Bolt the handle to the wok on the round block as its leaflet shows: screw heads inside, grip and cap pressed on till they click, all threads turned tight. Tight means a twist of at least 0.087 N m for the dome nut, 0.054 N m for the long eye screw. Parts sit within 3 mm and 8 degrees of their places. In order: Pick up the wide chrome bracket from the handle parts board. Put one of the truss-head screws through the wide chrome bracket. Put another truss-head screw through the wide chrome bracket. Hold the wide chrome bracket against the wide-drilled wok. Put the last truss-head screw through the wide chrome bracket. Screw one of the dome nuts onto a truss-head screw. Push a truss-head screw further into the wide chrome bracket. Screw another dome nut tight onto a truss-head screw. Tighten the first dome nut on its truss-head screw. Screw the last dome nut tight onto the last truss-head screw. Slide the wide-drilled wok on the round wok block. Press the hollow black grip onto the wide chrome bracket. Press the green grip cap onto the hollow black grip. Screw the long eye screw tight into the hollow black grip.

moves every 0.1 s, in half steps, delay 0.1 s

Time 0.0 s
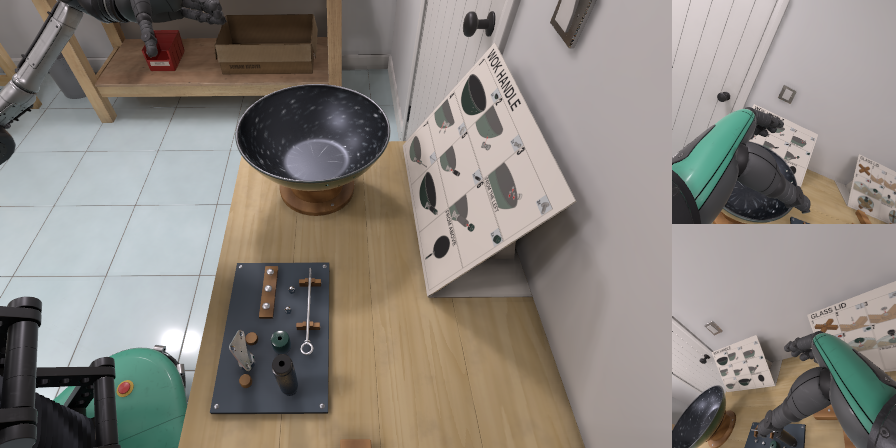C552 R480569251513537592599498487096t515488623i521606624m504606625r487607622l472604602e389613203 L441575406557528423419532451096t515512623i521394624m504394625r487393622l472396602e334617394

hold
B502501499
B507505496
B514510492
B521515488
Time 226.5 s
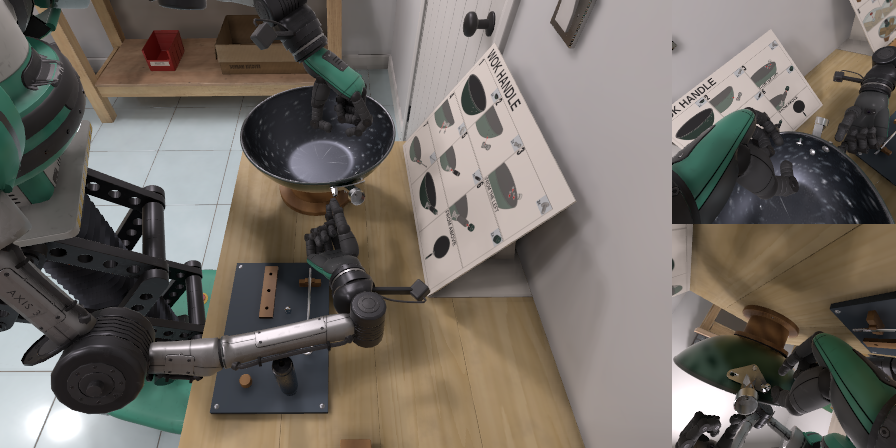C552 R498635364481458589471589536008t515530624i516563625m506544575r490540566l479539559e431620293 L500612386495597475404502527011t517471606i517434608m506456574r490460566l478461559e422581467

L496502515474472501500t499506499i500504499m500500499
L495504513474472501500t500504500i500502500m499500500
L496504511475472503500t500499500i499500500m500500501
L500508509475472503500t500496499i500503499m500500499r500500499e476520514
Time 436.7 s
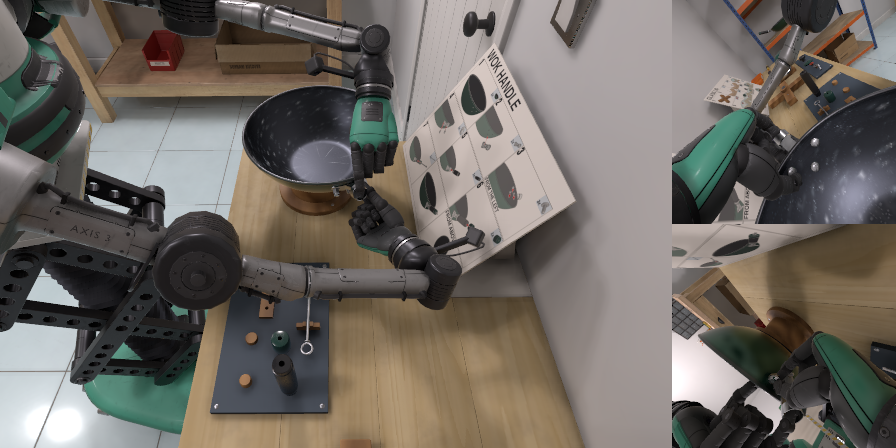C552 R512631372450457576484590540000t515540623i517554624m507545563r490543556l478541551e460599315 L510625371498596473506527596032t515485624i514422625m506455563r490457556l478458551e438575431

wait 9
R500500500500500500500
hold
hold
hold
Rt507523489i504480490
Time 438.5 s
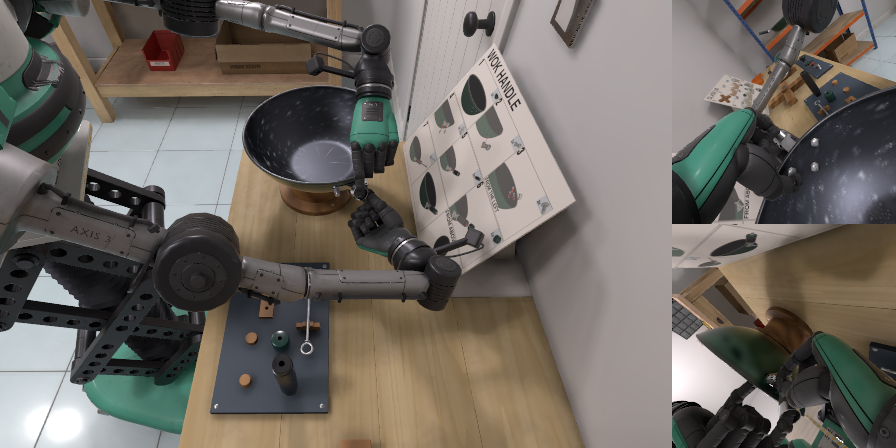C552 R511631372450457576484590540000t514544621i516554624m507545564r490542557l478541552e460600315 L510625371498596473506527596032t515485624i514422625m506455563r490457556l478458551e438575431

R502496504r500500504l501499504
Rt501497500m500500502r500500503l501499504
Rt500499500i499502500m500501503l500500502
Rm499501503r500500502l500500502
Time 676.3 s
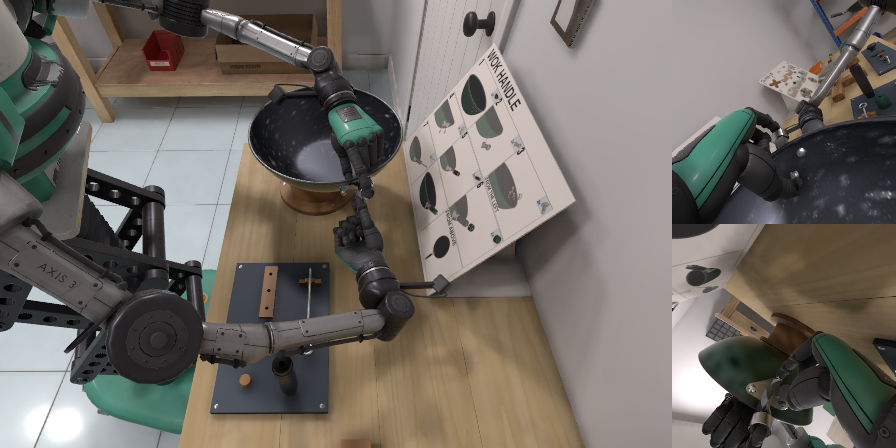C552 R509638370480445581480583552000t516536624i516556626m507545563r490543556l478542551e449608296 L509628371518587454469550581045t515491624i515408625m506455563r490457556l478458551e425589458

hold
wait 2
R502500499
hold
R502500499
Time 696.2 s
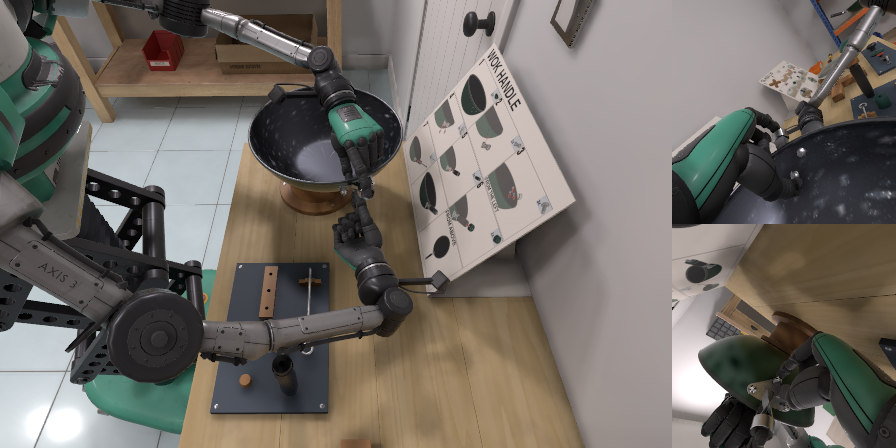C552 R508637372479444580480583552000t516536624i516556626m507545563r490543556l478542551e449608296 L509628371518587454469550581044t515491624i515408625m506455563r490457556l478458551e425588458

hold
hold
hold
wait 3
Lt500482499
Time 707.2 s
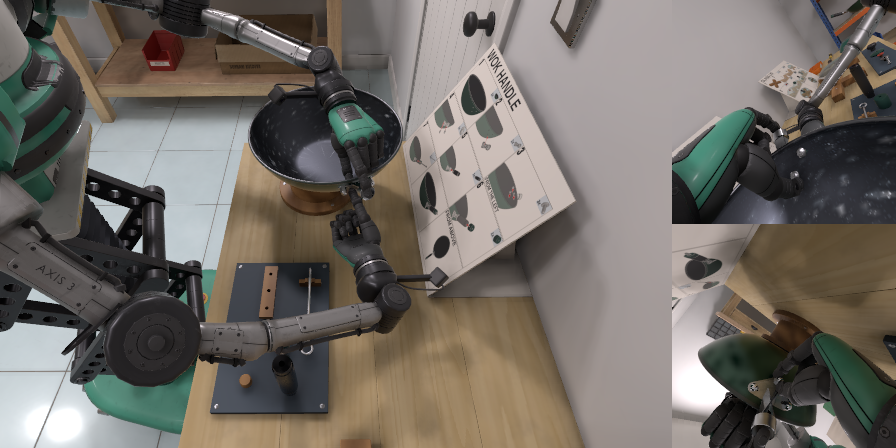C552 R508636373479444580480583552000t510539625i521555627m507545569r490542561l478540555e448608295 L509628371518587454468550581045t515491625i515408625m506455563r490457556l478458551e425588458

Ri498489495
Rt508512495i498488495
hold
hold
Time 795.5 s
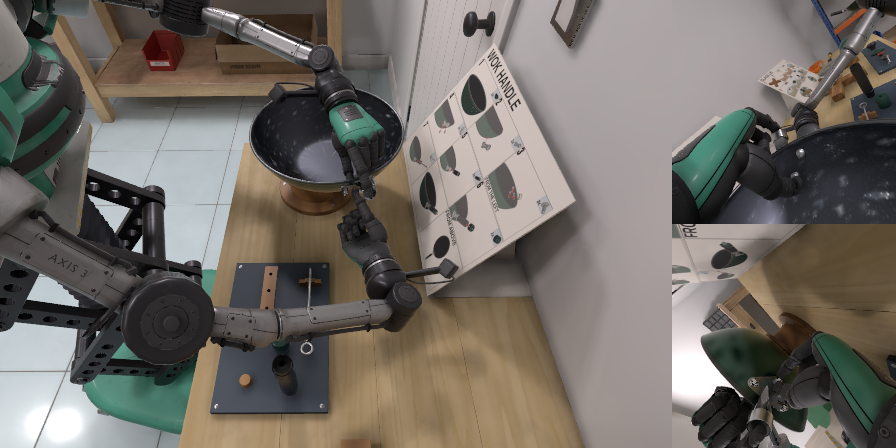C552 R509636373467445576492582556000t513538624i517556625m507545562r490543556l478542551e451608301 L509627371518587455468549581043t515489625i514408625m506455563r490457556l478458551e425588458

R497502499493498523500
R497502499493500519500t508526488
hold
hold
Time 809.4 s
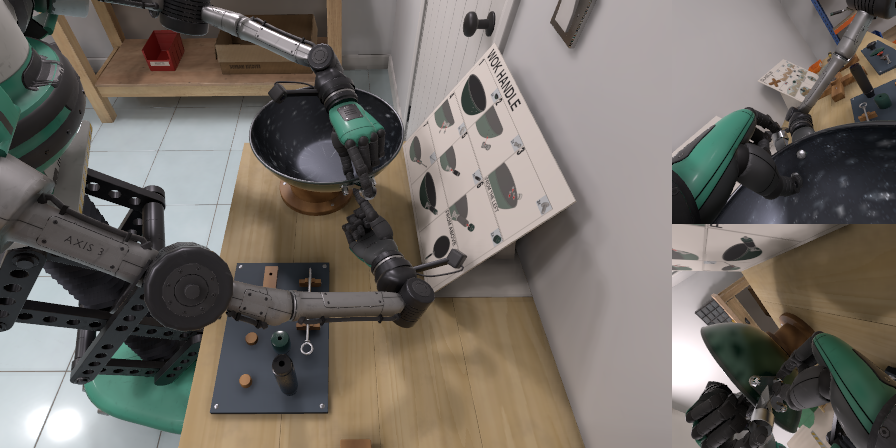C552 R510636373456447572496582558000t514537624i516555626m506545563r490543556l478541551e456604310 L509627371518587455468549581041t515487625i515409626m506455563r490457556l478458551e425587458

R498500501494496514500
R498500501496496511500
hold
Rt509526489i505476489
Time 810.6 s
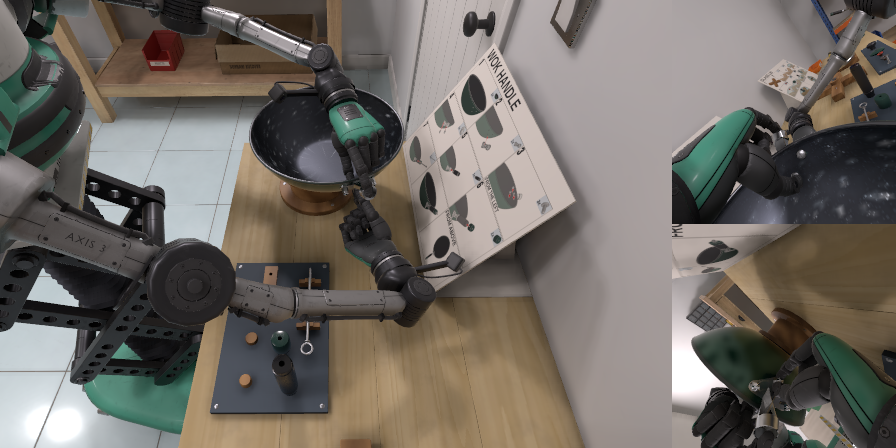C552 R509636373462445575481583552000t515536624i516555626m506545563r490543556l478541551e457604310 L509627371518587455468549581041t515487625i515409626m506455563r490457556l478458551e425587458

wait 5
R498498501
hold
hold
hold
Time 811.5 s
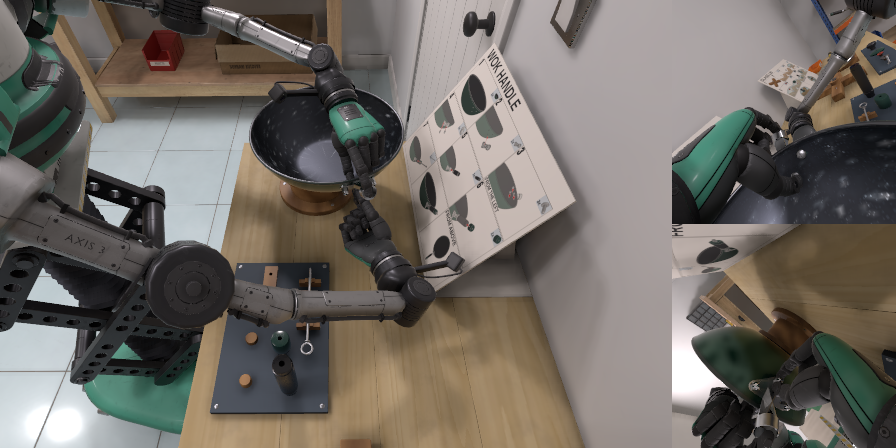C552 R509636373463445575481583552000t516537624i516555626m506545563r490543556l478541551e457604310 L509627371518587455468549581041t515487625i515409626m506455563r490457556l478458551e425587458

R498498501498498510500
R498498501495498518500
hold
hold
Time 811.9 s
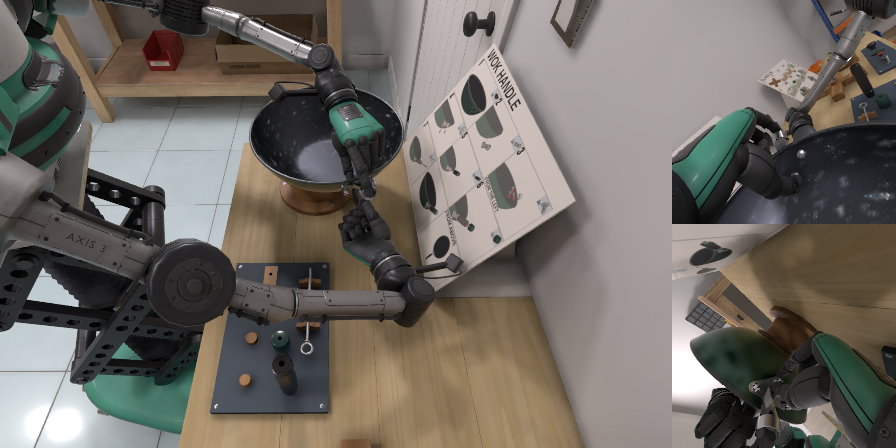C552 R509636373465444575476583550000t516537624i516555626m506545563r490543556l478541551e457604311 L509627371518587455468549581041t515487625i515409626m506455563r490457556l478458551e425587458

hold
R498498501496500511500
R497498499492502520500e493504472
hold
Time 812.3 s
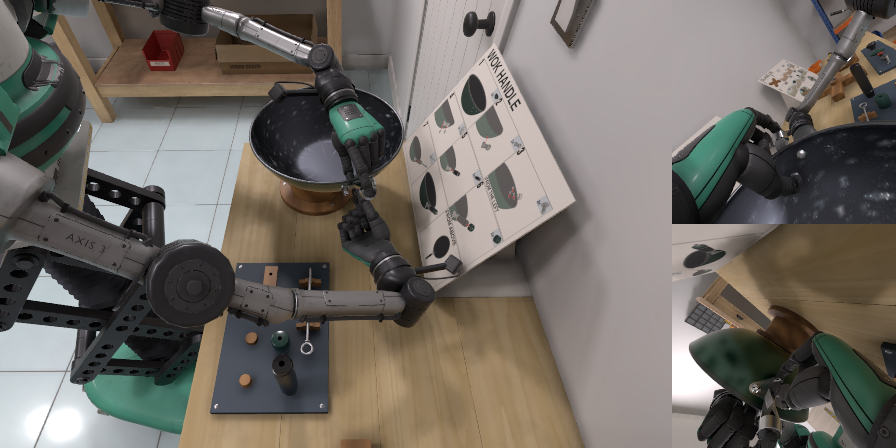C552 R509636373468444576473583549000t515537624i516555626m506545563r490543556l478541551e456604310 L509627371518587455468549581041t515487625i515409626m506455563r490457556l478458551e425587458

R498498501496500506500
hold
hold
hold
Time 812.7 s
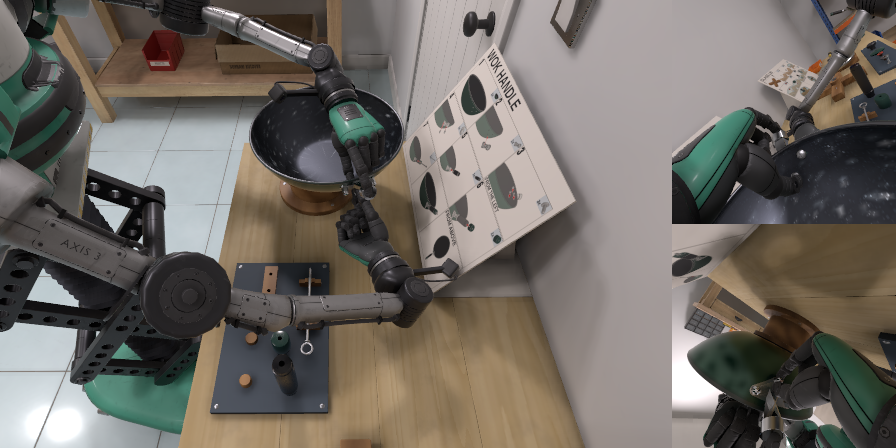C552 R509636373472445578467582546000t515537624i516555626m506545563r490543556l478541551e456604307 L509627371518587455468549581041t515487625i515409626m506455563r490457556l478458551e425587458

R498498501497502508500
R497496499494502514500
R497496499493502512500
hold
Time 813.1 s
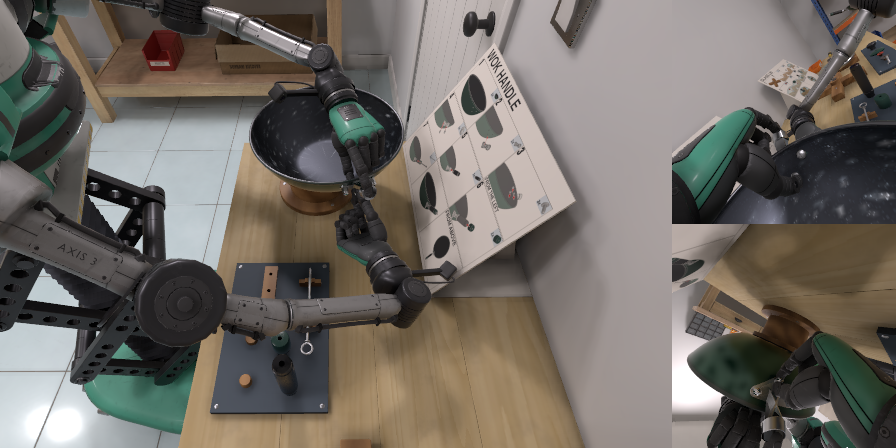C552 R509636373476446580463582544000t515537624i516556626m506545563r490543556l478541551e455605305 L509627371518587455468549581041t515487625i515409626m506455563r490457556l478458551e425587458

hold
hold
R498498501496502511500
R498496501491502518500
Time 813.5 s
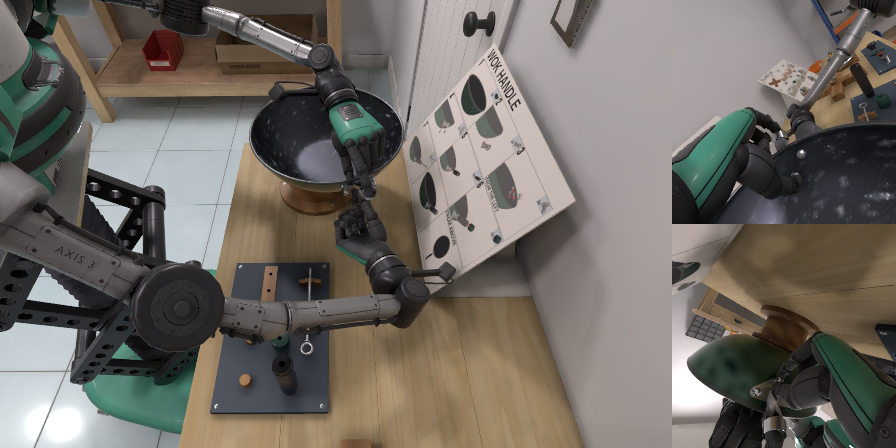C552 R509636373477446581462582543000t515537624i516556626m506545563r490543556l478541551e454605303 L509627371518587455468549581041t515487625i515409626m506455563r490457556l478458551e425587458

R497496499494502514500
R498498501
hold
hold
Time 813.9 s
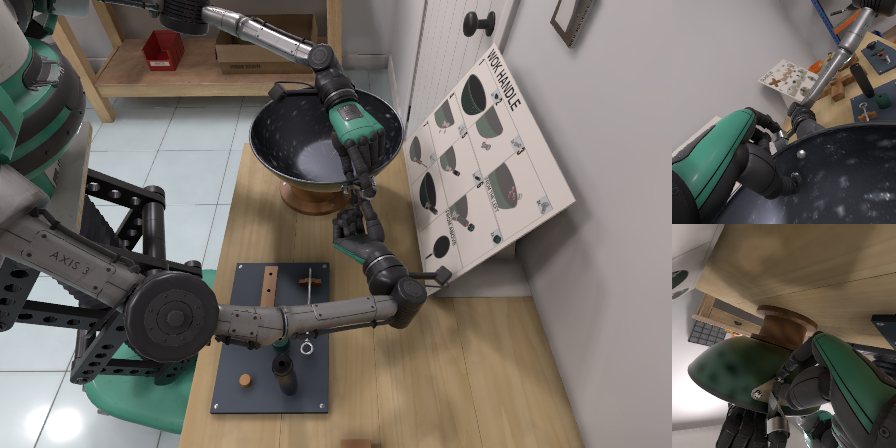C552 R509636373483448583456580541000t515537624i516556626m506545563r490543556l478541551e453606301 L509627371518587455468549581041t515487625i515409626m506455563r490457556l478458551e425587458

hold
hold
hold
hold
hold
hold
hold
hold
hold
Rt507526489i505475488
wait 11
R498496501494500510500
R497496499488498517500
R498496501489498514500
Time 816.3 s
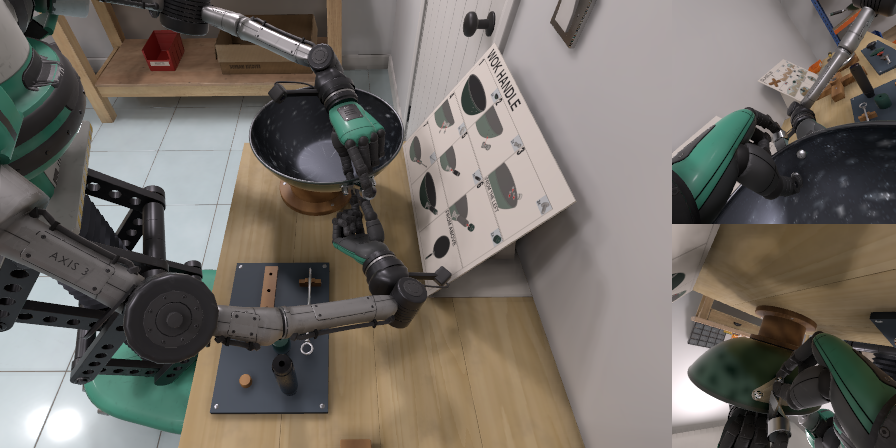C552 R509636373485449585453579539000t515537624i516556626m506545563r490543556l478541551e453606300 L509627371518587455468549581041t515487625i515409626m506455563r490457556l478458551e425587458

hold
hold
hold
R498496501496500511500
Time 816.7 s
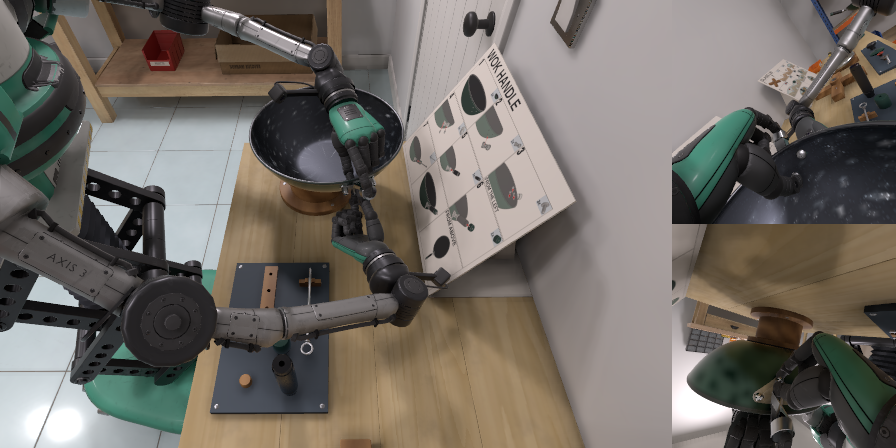C552 R509636373486452587449578536000t514537624i516556626m506545563r490543556l478541551e453605299 L509627371518587455468549581041t515487625i515409626m506455563r490457556l478458551e425587458

R498496501491502518500
R498496501
R498496501496500506500t510525489
hold
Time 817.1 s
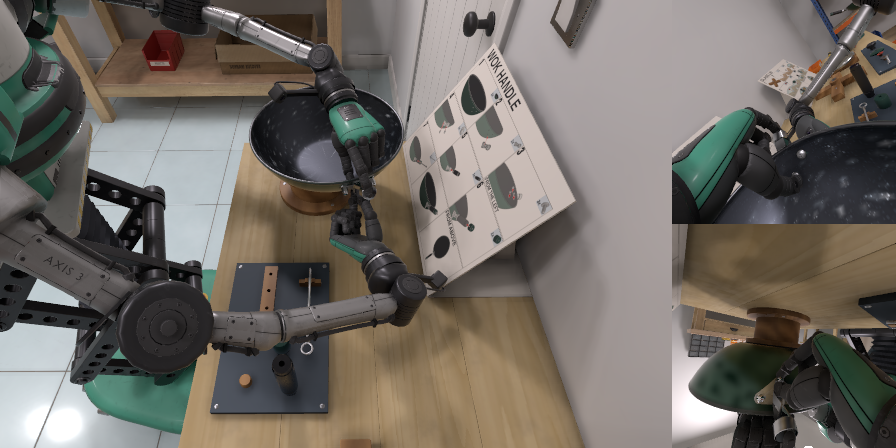C552 R509636373491455589443575533000t513538624i516556626m506545563r490543556l478541551e452605297 L509627371518587455468548581041t515487625i515409626m506455563r490457556l478458551e425587458

hold
hold
R498496501495498507500
R498496501489498514500
R498496501490498511500
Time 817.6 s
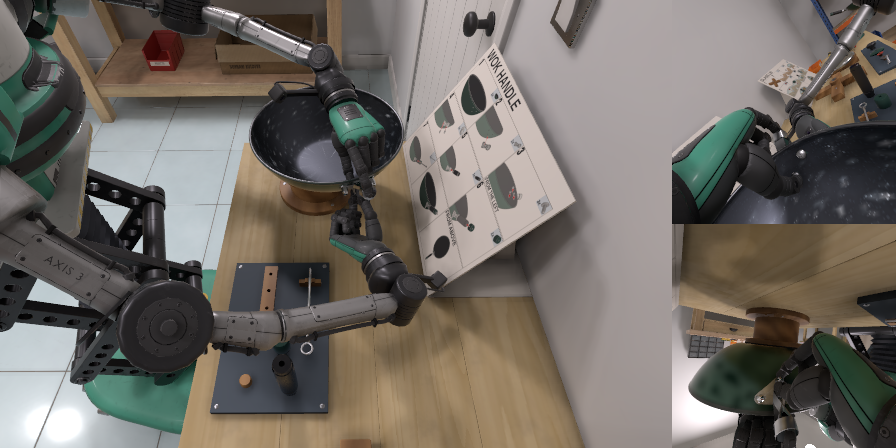C552 R509636373492457590440574530000t513538624i516556626m506545563r490543556l478541551e453604297 L509627371518587455468549581041t515487625i515409626m506455563r490457556l478458551e425587458

hold
Rt511525489
hold
hold
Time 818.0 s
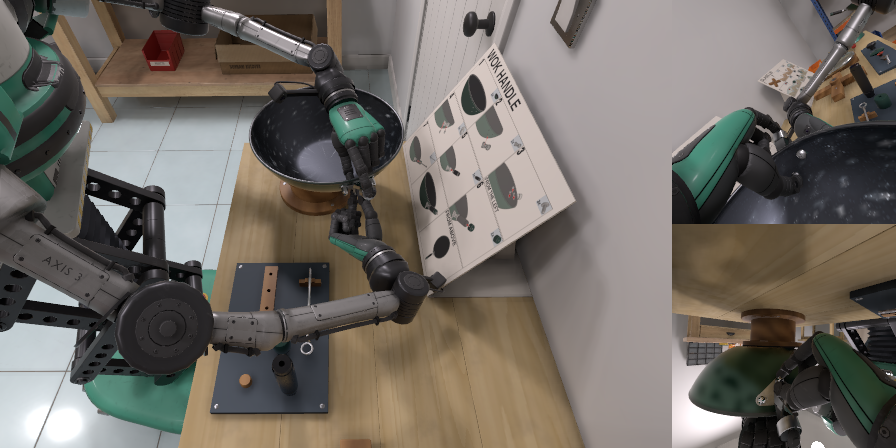C552 R509636373493459591438573528000t514538624i516556626m506545563r490543556l478541551e453604297 L509627371518587455468549581041t515487625i515409626m506455563r490457556l478458551e425587458

R498496501494498510500
R498496501487498519500
hold
hold
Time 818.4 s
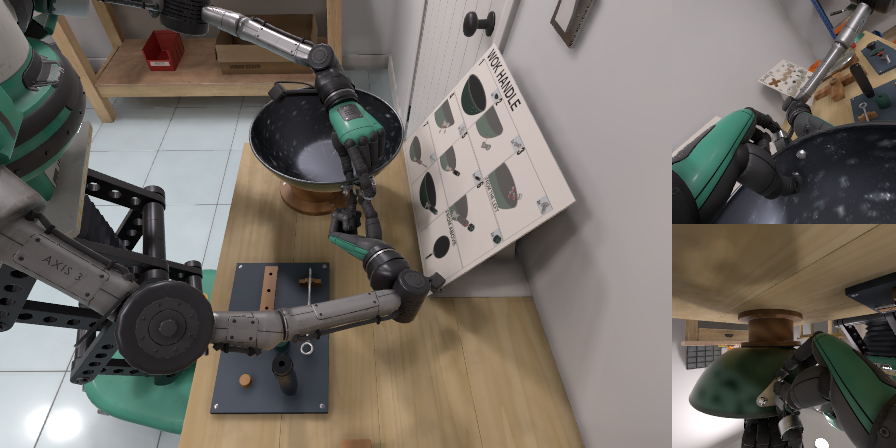C552 R509636373495463593433570525000t514538624i516556626m506545563r490543556l478541551e453603296 L509627371518587455468549581041t515487625i515409626m506455563r490457556l478458551e425587458

hold
R499496503491498509500
R498494501487498515500
R499494503490498511500
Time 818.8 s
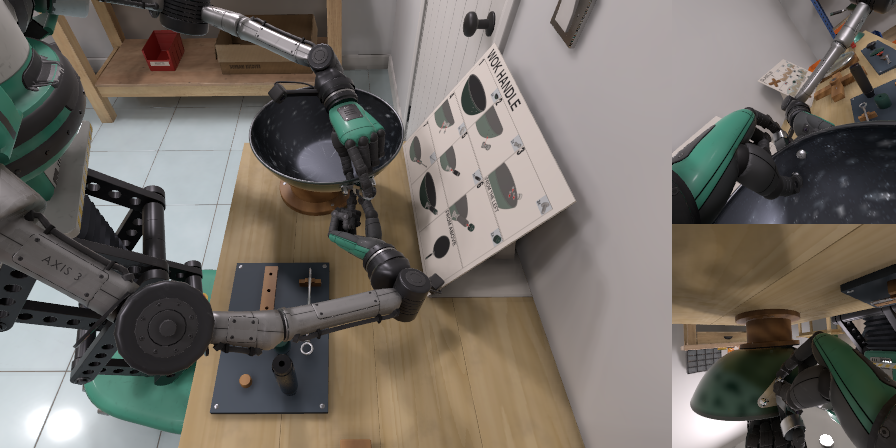C552 R509636373496467594429567521000t514538624i516556626m506545563r490543556l478541551e454603296 L509627371518587455468548581041t515488625i515409626m506455563r490457556l478458551e425587458

hold
hold
hold
Rt512525489
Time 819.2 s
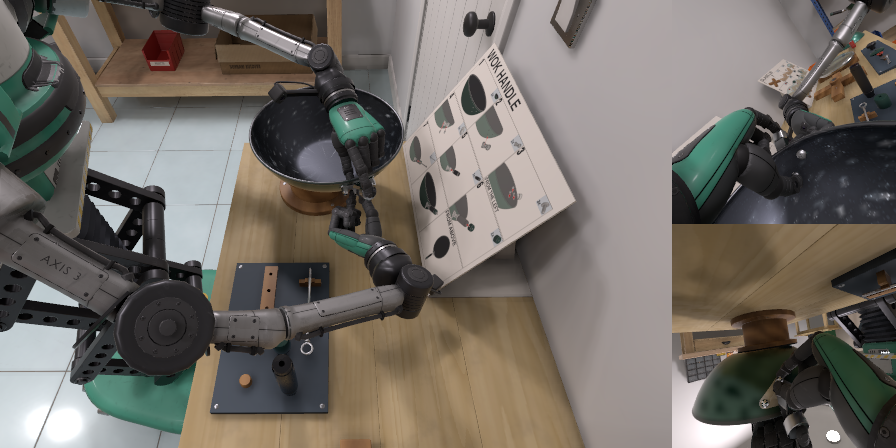C552 R509636373497469595427566519000t514538624i516556626m506545563r490543556l478541551e454602296 L509627371518587455468548581041t515487625i515409626m506455563r490457556l478458551e425587458

hold
hold
R501498502498500501500
hold
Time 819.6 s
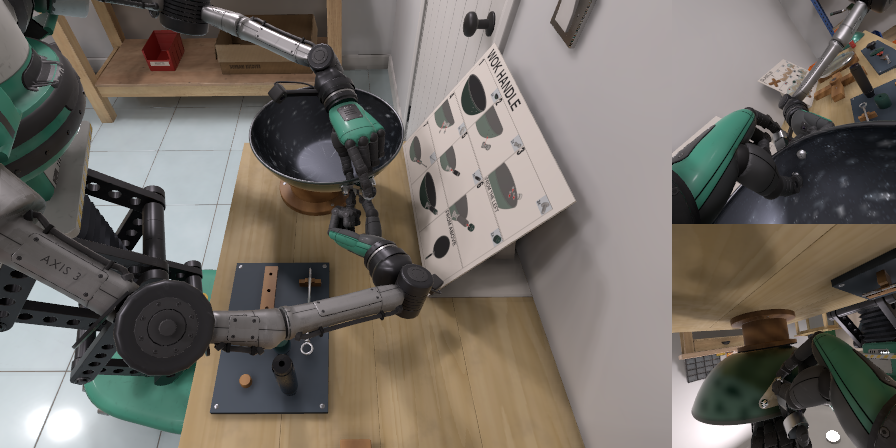C552 R509635373497469595427566519000t516538624i516556626m506545563r490543556l478541551e454602296 L509627371518587455468548581041t515487625i515409626m506455563r490457556l478458551e425587458

hold
hold
hold
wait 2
Rt503522490
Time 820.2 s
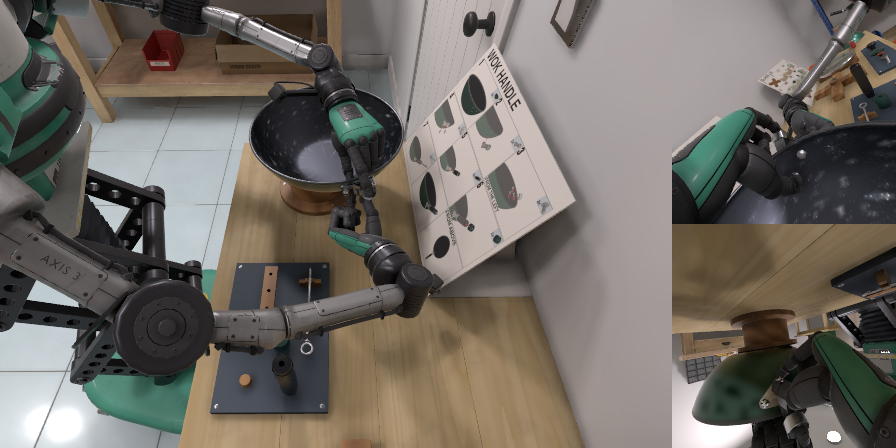C552 R508636373497470595426565518000t525549620i517553625m506545563r490543556l478541551e454602296 L509627371518587455468549581041t515487625i515409626m506455563r490457556l478458551e425587458

Rt491507496i504479489
Rt491505498
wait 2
Ri504479489
hold
Rt490499500i503485493m500501498r500501498l500501498
Rt490491503i501493498m500501497
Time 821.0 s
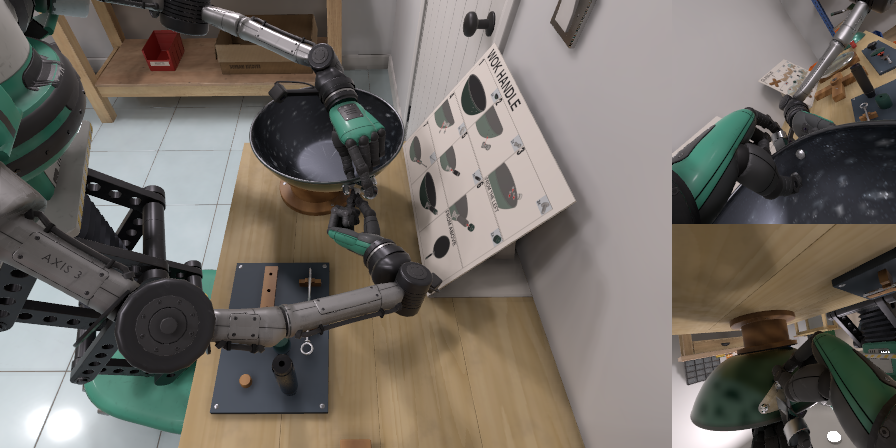C552 R508636373497470595426565518000t527555618i517551624m506545562r490544555l478542551e454602296 L509627371518587455468549581040t515487625i515408626m506455563r490457556l478458551e425587458

Rt489486505i499499501m500501498l500501499
Rt492486505i499500501m500500501r500500501l500500501
Rt493485504i499502500m500499505r500499501l500500503
Rt492483503i498508501m500497509r500496506l502497506
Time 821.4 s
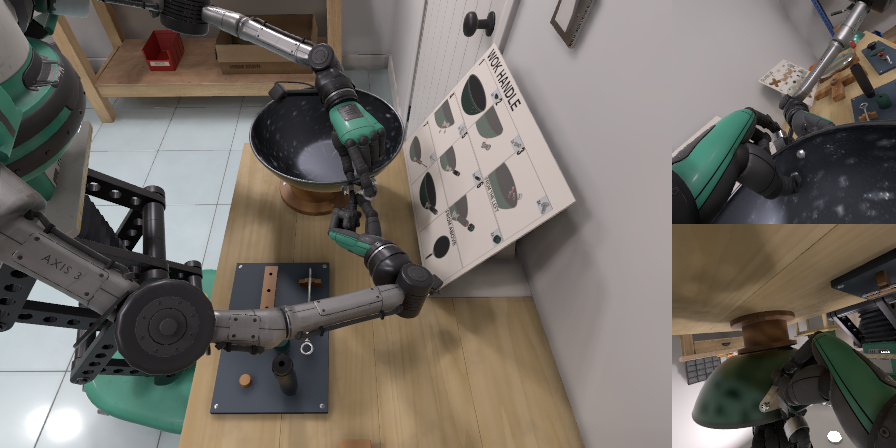C552 R509636373497470595426565518000t525549619i516555626m506546561r490544555l478543550e454602296 L509627371518587455468549581040t515487625i515408626m506455563r490457556l478458551e425587458

Rt492483503m500498511r500497507l501497508
Rt491485504i498508500r500498506
Rt494492502i499506498m500500505r500500504l500499504
R498500501t498499501i499506497
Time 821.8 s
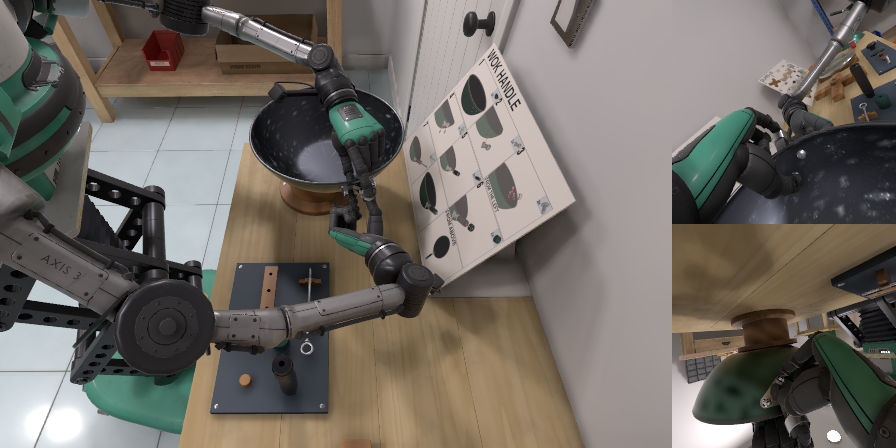C552 R509635373497470595427565518007t516530623i515561628m506543573r490540562l478539558e454602296 L509627371518587455468549581040t515486625i515409626m506455563r490457556l478458551e425587458

Ri499508496m500500501r500500502
Rt500503500i499504499r500500502
Rt499503500i499498501r500500502
Rt499504501i500495502r500500502
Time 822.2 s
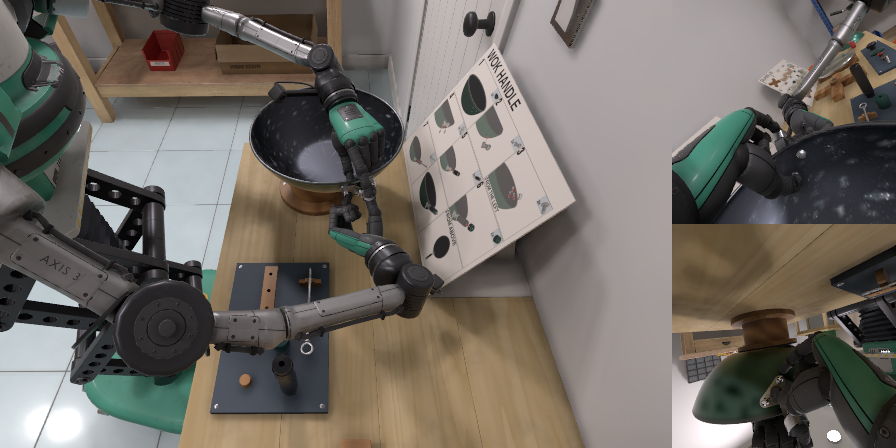C552 R509635372497470595427565518010t516530624i515566625m506543574r490540565l478539559e454602295 L509627371518587455468549581040t515487625i515409626m506455563r490457556l478458551e425587458

hold
Rt499504500
Rt499504499
Rt498504499
Rt498504499
Rt498504499
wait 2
Rt498504499
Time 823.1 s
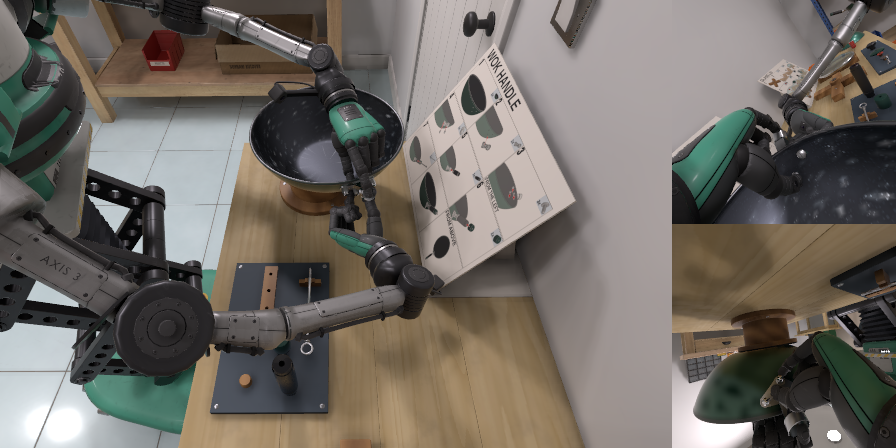C552 R509635372497470595427565519005t515533624i515562626m506543574r490540566l478539559e454602295 L509627371518587455468549581040t515487625i515409626m506455563r490457556l478458551e425587458

hold
Rt498505499
hold
Rt498505498
hold
hold
hold
hold
hold
Ri500499499
hold
Ri500498499
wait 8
Ri500498499
hold
hold
hold
Ri500498500
Rt499505499
R497502504503498496500
R498504505507498492500
R498506505513498485500
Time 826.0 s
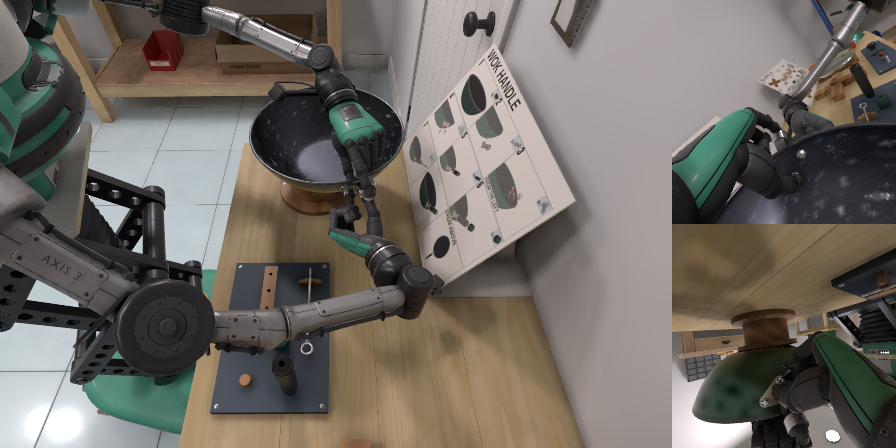C552 R509635372496468595427566519004t515533624i515561626m506543574r490540566l478539559e454602296 L509627371518587455468549581040t515486625i515409626m506455563r490457556l478458551e425587458

R498508505517500476500
R498508505521502470500
R499506503521504465500i499500500
R499506503520504464500i499502501
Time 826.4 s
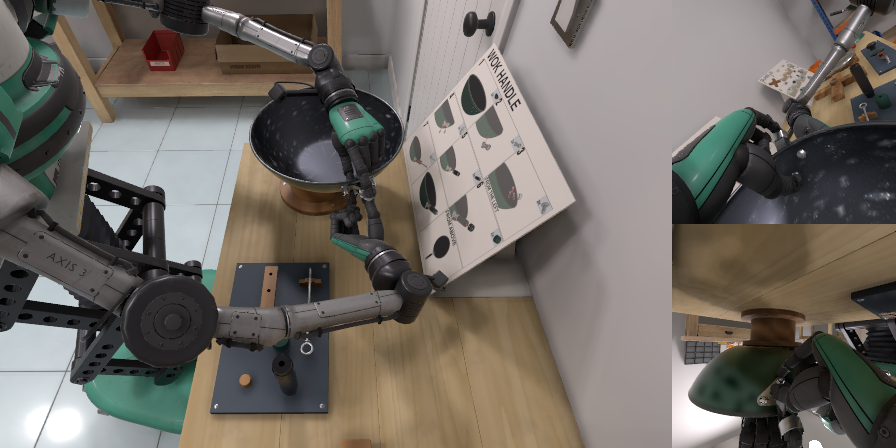C552 R509636373491457590440574529004t517533625i516560625m506543574r490540566l478539559e454604299 L509627371518587455468549581040t515486625i515409626m506455563r490457556l478458551e425587458

R497506504520506464500t495504499
R497506504518506465500
R497506504517504465500t493504499
R499504503516502464500
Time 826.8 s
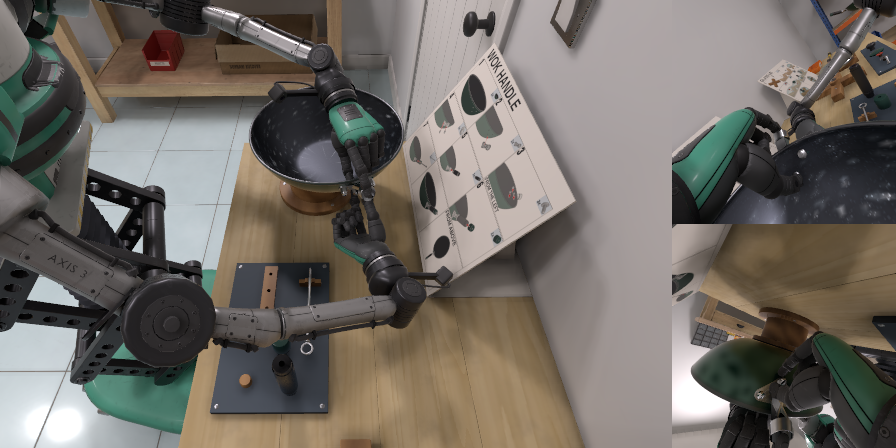C552 R510636373482448584461582542004t519534625i515562626m506543574r490540566l478539559e452606300 L509627371518587455468549581040t516487625i515409626m506455563r490457556l478458551e425587458

R499504503515502462500t491503498e501500506
R499502503514504460500t494501499
R501502502512504461500t496500499
R501504502513504463500t497499500
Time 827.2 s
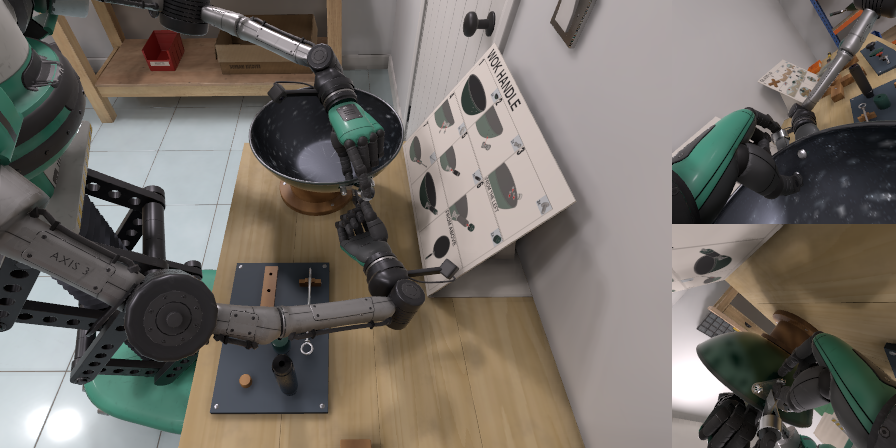C552 R509636373468446578487584553003t514535624i515562626m506543574r490540566l478539559e452607302 L509627371518587455468549581040t516487625i516409626m506455563r490457556l478458551e425587458

R501504502513504463500t497499500
R501502502511508464500
R501502502509512463500t499500500
R499500503509514463500
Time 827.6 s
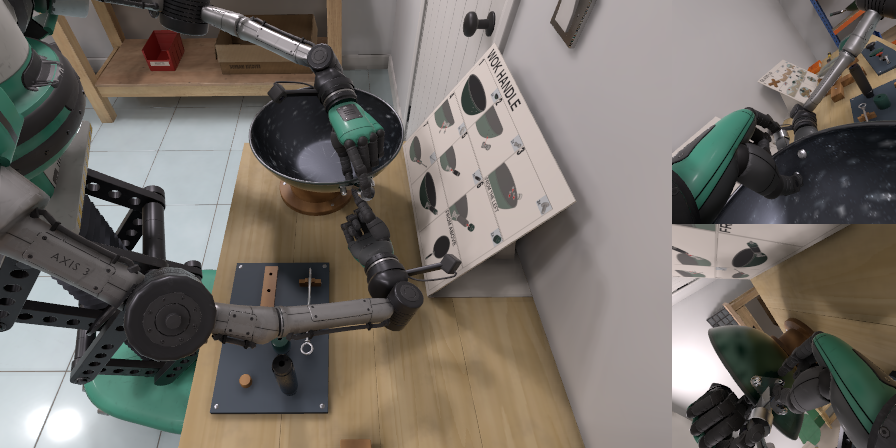C552 R509636373459448575508580560005t512533624i515562626m506543574r490540566l478539559e452608302 L509627371518587455468549581040t516487625i516409626m506455563r490457556l478458551e425587458

R499500503509514463500t500501500
R501500502509514467500t501501500
R502500504508512474500
R500500504505508482500t501501500
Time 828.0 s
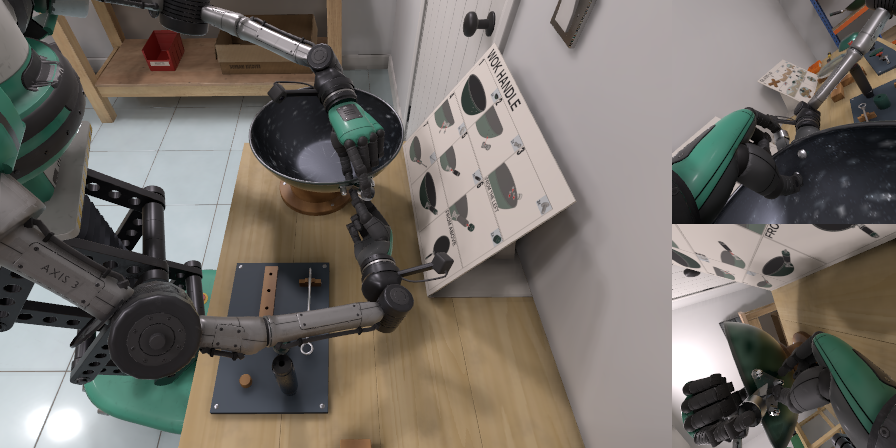C552 R509636373454454576535570563005t513532624i515562626m506543574r490540566l478539559e447611298 L509627371518587455468549582040t516487625i515409626m506455563r490457556l478458551e425587458

hold
Rt501502500
hold
hold
Rt501502499
hold
hold
Rt502502500
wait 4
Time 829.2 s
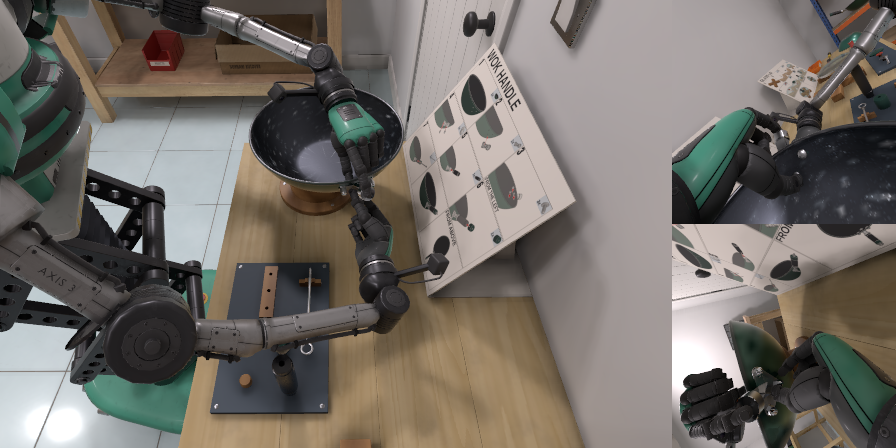C552 R509636373453455576538567563005t515533625i515562626m506543574r490540566l478539559e446612298 L509627371518587455468548582040t516487625i515409626m506455563r490457556l478458551e425587458

hold
Rt502503499
hold
hold
hold
hold
hold
Rt502503500
hold
hold
R500500504
hold
hold
hold
hold
Rt502503499
hold
hold
hold
hold
hold
Rt503503500
hold
hold
hold
hold
Rt502503499
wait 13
R501502502
R502502499
R502502499
R502502499
Rt500503500
hold
hold
R501500497
R499500494
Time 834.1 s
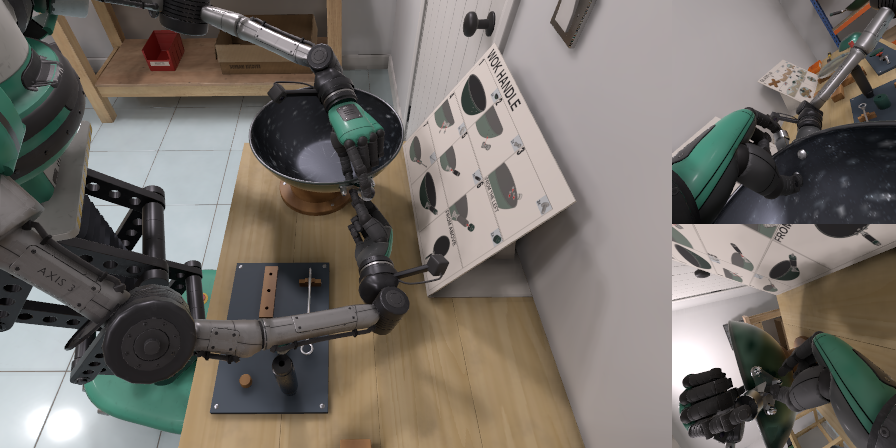C552 R509636373453456576538568563005t516533625i515562626m506543574r490540566l478539559e446612298 L509627371518587455468549581040t516487625i515409626m506455563r490457556l478458551e425587458

R500500496t499503499
Rt499502499
Rt499500500
Rt499499500
hold
Rt500499500
Rt500499500
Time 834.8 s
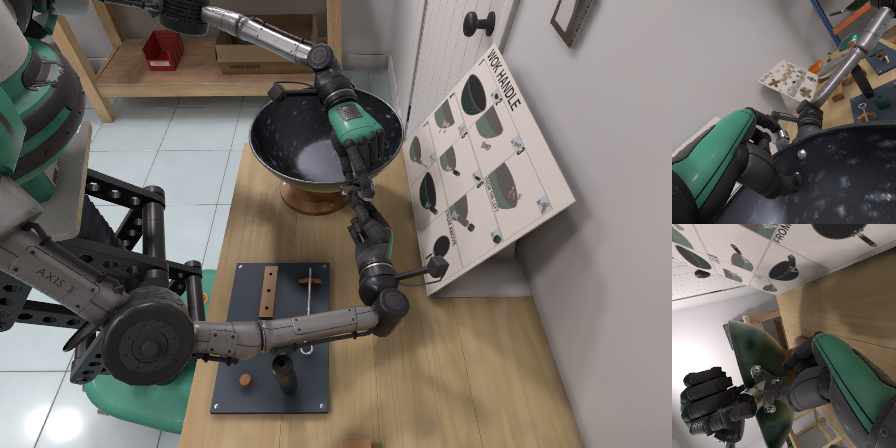C552 R509636372453456576538568563004t515534624i515562626m506543574r490540566l478539559e446612297 L509627371518587455468549581040t516487625i515409626m506455563r490457556l478458551e425587458

R502502499
Rt500499500
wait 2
R499496503
hold
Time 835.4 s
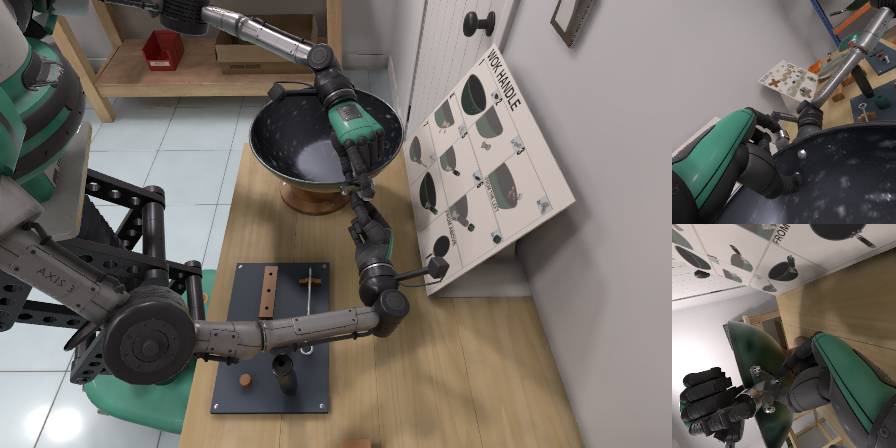C552 R509637372453456576538568563005t515533624i515562626m506543574r490540566l478539559e446612298 L509627371518587455468549581040t516487625i515409626m506455563r490457556l478458551e425587458

R501496502
hold
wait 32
Rt500504500i500494500
R500502500t500505500i500492500
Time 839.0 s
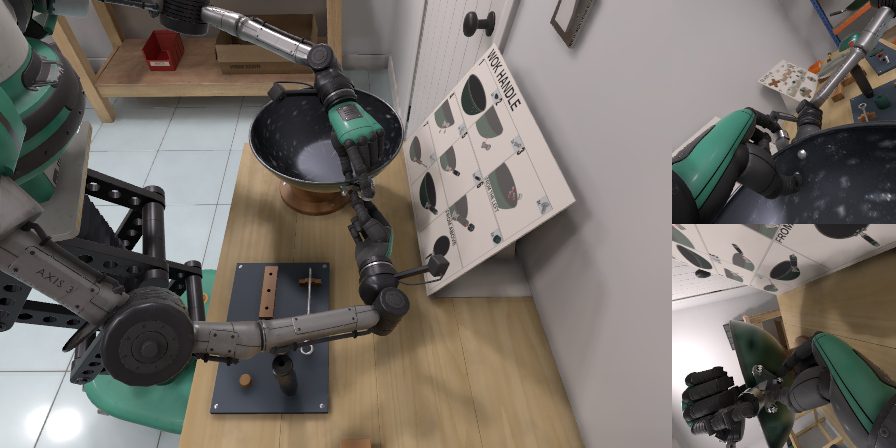C552 R509636372453456576538568563005t515533624i515562626m506543574r490540566l478539559e446612297 L509627371518587455468549581040t516487625i515409626m506455563r490457556l478458551e425587458

Rt500505500i500492499
Rt500501500i500495499
R500500500t501506498i502490497m500500499r500500499
Rt501512496i502485495m500500497r500500497l501501498
Rt501515494i503482493
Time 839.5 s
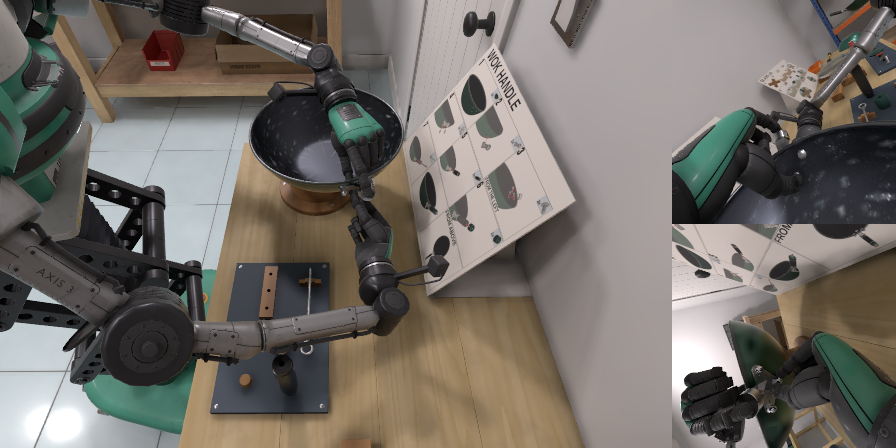C552 R509636372453456576538568563000t515536625i516556627m506543574r490540566l478539559e446612297 L509627371518587455468549581040t516487625i515409626m506455563r490457556l478458551e425587458

Rm500500497r500500497l501501497
Rm500500497r500500497
Rt502514495m500500497l500500498
Rm500500497r500500497l500500498
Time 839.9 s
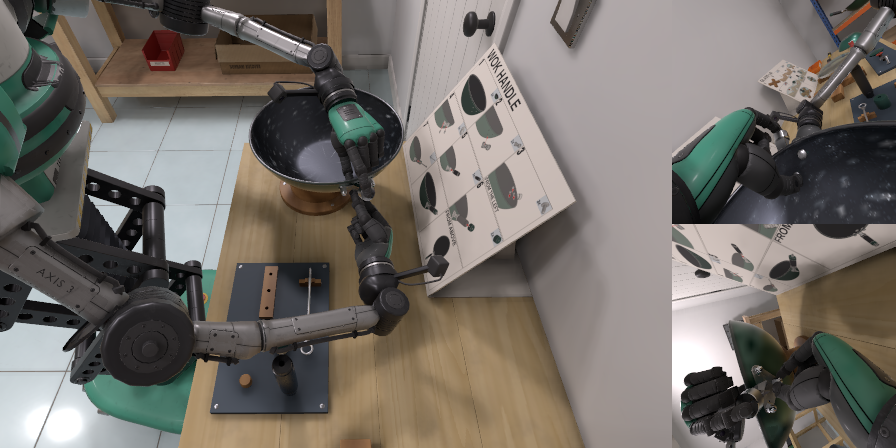C552 R509636372453456576538568563000t515537624i516556626m506543570r490540562l479540556e446612297 L509627371518587455468549581040t516487625i515409626m506455563r490457556l478458551e425587458

hold
Rt502520493i504477490m500500497r500501497l500501498
Rt503524490i505472487m500500497l500501498
Rm500500497r500501498l500501498
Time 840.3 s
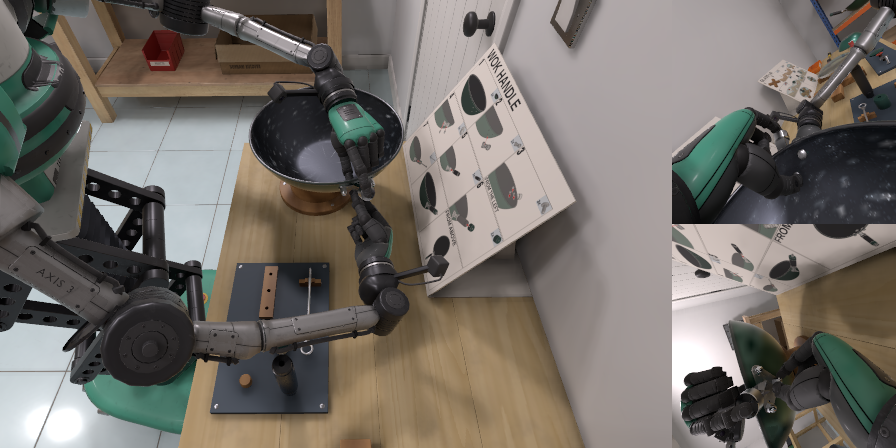C552 R509636372453456576538568563000t515537624i517556626m506544566r490541559l479541554e446612297 L509627371518587455468549581040t516487625i515409626m506455563r490457556l478458551e425587458

Rm500501498r500501498l500501498
Rt504523490m500501498
hold
Ri505472486m500501499r499501499
hold
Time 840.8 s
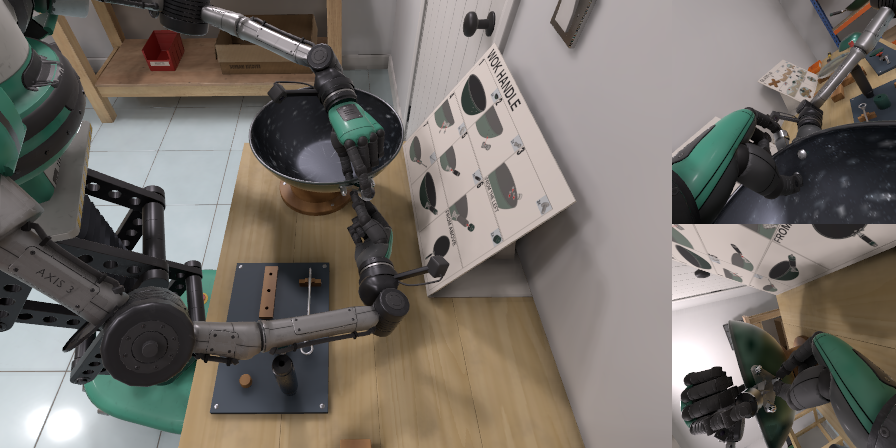C552 R509636372453456576538568563000t515538623i517556626m506545563r490542556l478542551e446612297 L509627371518587455468549581040t516487625i515409626m506455563r490457556l478458551e425587458

R500500500497494508500
R500498500494488516500
R499496503496488515500t504520492i505476489r500501500
R497492508t502510497i503483493
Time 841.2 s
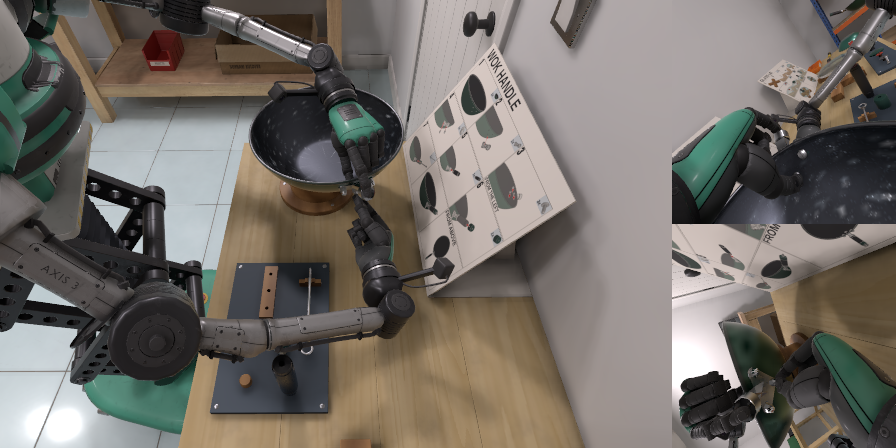C552 R510637371453454575529572563000t514544622i517552625m506545563r490542556l478542551e448610299 L509627371518587455468548582040t516487625i515409626m506455563r490457556l478458551e425587458

Rt501493503i500502501m500499504r500499503l501499503
Rt501498503m500498512r500497510l501497508
hold
Rt501502499i501494498m500500507 L500506500
